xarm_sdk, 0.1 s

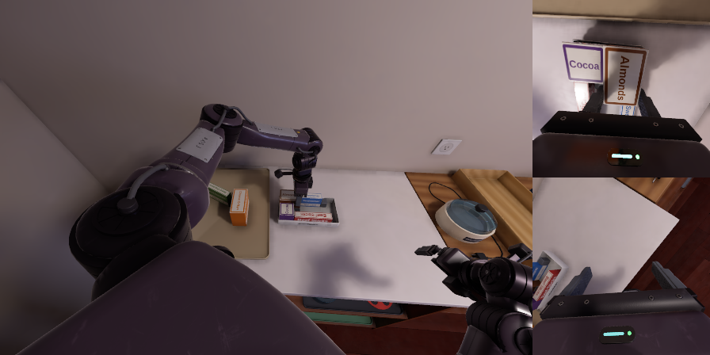R 556 -126 198, 43 12 -90, -7 -98 -17, 110. L 543 338 75, 0 0 -100, 72 69 0, 57. Base. Head 47 47. Camera 110 60 736, 46 50 -74, 73 -68 0
right.set_servo_cartesian([556.1, -126.4, 198.1, -169.5, -24.2, -8.7])
right.set_gripper_position(850)
left.set_servo_cartesian([543.4, 337.6, 75.0, -179.8, 0.2, 133.6])
left.set_gripper_position(439)
base.move(0.0, 0.0, 0.0)
head.move(47.2, 47.1)

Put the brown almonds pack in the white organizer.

right.set_servo_cartesian([556.2, -126.2, 197.9, -169.5, -24.2, -8.7])
left.set_servo_cartesian([543.4, 337.9, 74.8, -179.8, 0.1, 133.5])
left.set_gripper_position(524)
base.move(-0.1, -0.1, 0.0)
